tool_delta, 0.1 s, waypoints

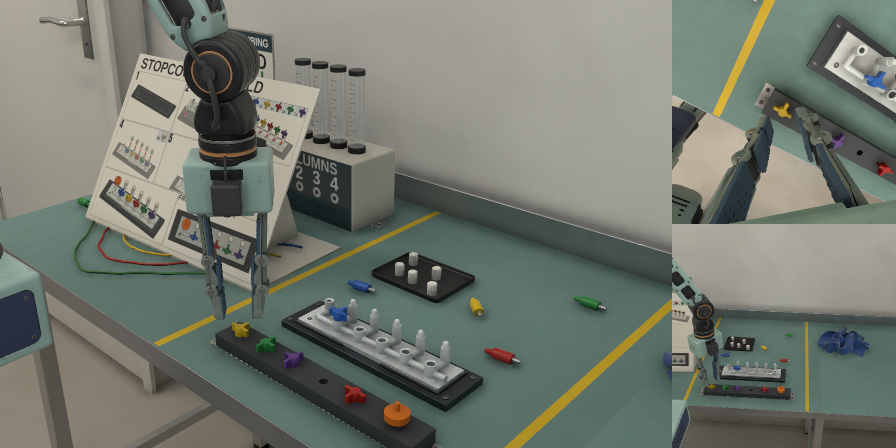R -121 448 807, 0 100 0, 100 0 3, 32. Base. Camera 520, 0 40 92, 100 1 0

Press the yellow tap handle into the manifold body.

R503499526500500499500 B500500500
